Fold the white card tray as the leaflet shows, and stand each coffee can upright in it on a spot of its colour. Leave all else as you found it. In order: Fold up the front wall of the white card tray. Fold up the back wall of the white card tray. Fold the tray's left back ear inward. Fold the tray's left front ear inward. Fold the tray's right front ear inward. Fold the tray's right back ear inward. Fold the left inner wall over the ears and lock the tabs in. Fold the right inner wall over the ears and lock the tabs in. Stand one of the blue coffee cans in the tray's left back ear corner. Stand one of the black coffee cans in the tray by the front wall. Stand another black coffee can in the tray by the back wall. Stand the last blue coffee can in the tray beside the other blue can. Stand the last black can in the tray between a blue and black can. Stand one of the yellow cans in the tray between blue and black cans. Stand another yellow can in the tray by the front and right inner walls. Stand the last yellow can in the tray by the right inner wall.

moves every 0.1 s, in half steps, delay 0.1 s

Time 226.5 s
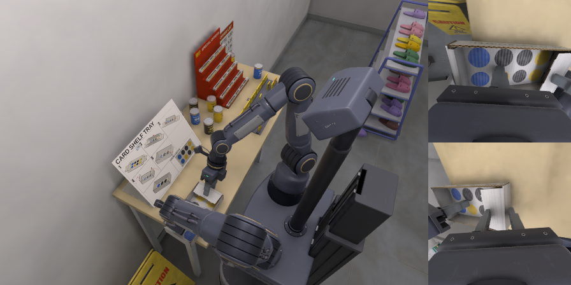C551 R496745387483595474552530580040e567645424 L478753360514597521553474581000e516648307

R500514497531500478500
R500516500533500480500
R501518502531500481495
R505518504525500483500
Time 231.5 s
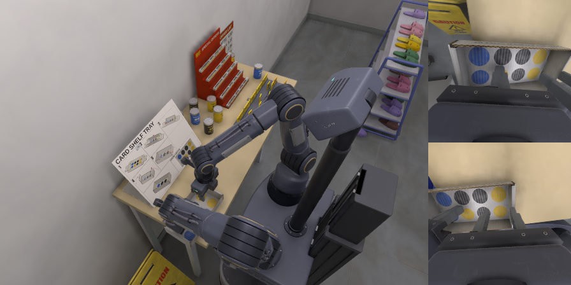C551 R493740382500600500555500584046e558648409 L478747359514597521553474581000e519648304

R495528486 L477440454500500500540
R504544502 L475440438500500500540
R518534527 L479454423500500500540
R529518548500498500500 L483468412500500500540
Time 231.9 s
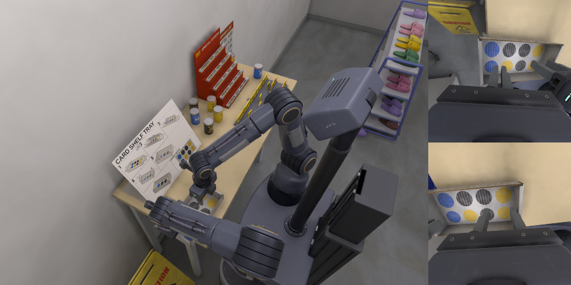C551 R492747382500600500555500584046e556649408 L473736348514597522553474581020e527648299

R535506559 L486478410500502500533
R538502562500498500500e536488530 L485480408
R539500564 L484480407498500501500
R538500562500498500500 L482480405
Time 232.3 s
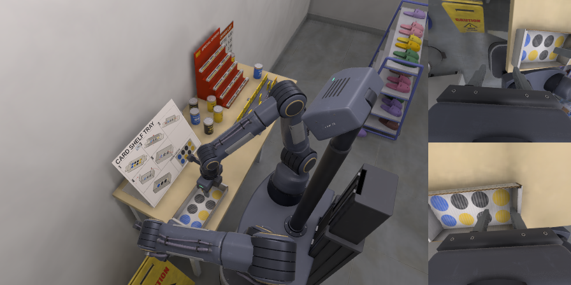C551 R501748396500600500554500584046e563646415 L468731326514596522553474580060e532648297

R538500562 L482480405
R538500562500498500500 L484480407
R538500562 L485480408
R536500560 L486480413
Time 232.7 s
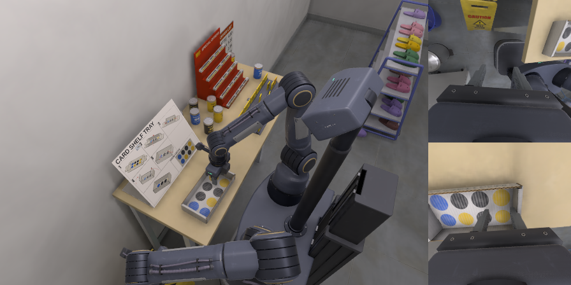C551 R507748408500600499553501585046e571645424 L465727307514596522553474580060e531648299

R538500562502498499500 L487484424
R538500562 L491488442
R538500562500498500500 L496492468
R536500560 L500496490
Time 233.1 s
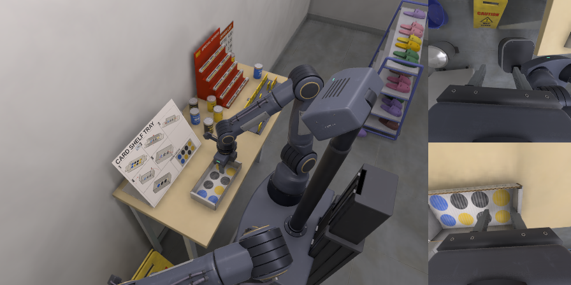C551 R516749423500600499551500586046e579645431 L462724292514596522553474581060e526648301

R535500556
R528496546503498500514
R514474522
R504450505500500500500
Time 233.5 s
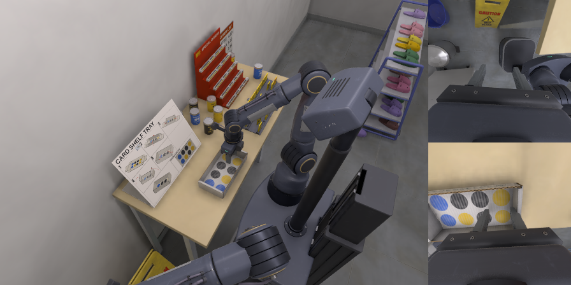C551 R522746432500600500550500586046e587645435 L462724292514597522553474581060e526648301

R509426515
R521414534
R524420537
R520438530
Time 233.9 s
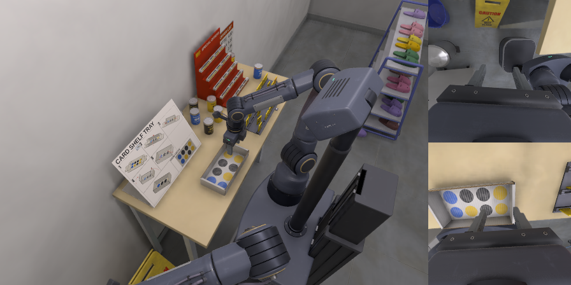C551 R525730437499600500551501586060e600648440 L462724292514597522553474581060e526648301

R512466516
hold
hold
R500500500
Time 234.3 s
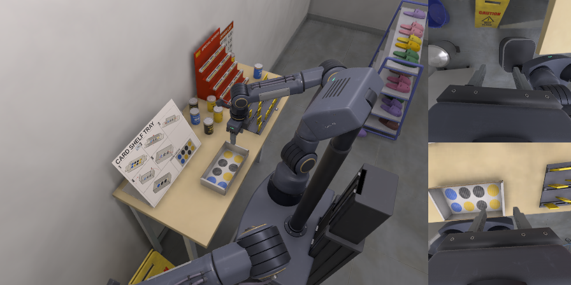C551 R526725439500600500551500586060e602648441 L462724292514597522553474581060e526648301

B500499500
B500493500
B500481500
B500468500
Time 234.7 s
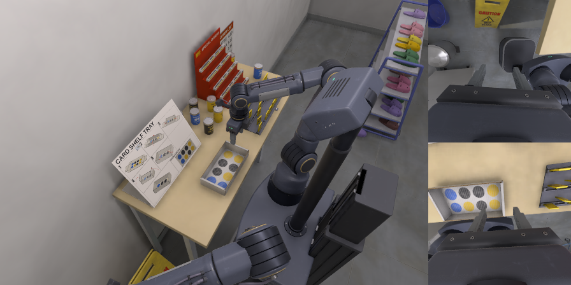C551 R526725441500600500551500586060e604648444 L463724293514597522553474581060e528648304

L505496506 B500456500
B500447500
B500442499
B500438499
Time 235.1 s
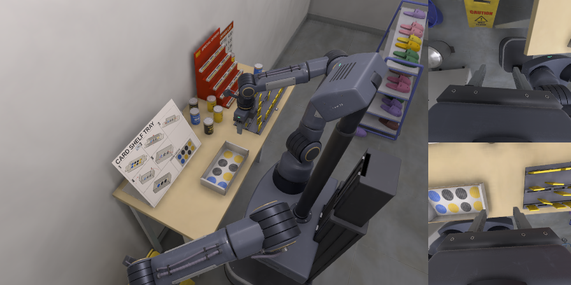C551 R538725461500600500551500586060e615648463 L474724314514597522553474581060e539648323

B500438500
B500442500
B499449499
B499457499
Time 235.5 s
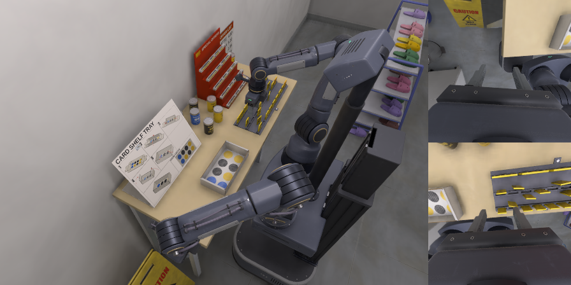C551 R551725484500600500551500586060e627648484 L487724337514597522553474581060e551648345

B500468500
B500483500
hold
hold
